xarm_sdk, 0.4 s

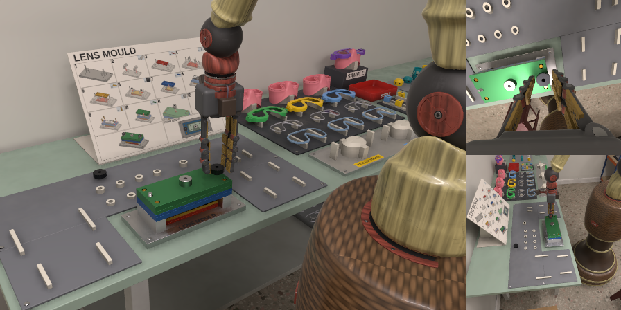R 451 -199 105, 0 0 -100, -65 -76 0, 39. Base. Camera 108 604 573, 32 -83 -46, -93 -38 4
arm.set_servo_cartesian([450.6, -198.6, 104.6, -179.8, -0.1, -40.5])
arm.set_gripper_position(251)
base.move(0.0, 0.0, 0.0)

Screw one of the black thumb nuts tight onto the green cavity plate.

arm.set_servo_cartesian([450.8, -198.4, 104.0, -179.8, 0.0, -40.4])
arm.set_gripper_position(103)
base.move(0.1, 0.0, 0.0)
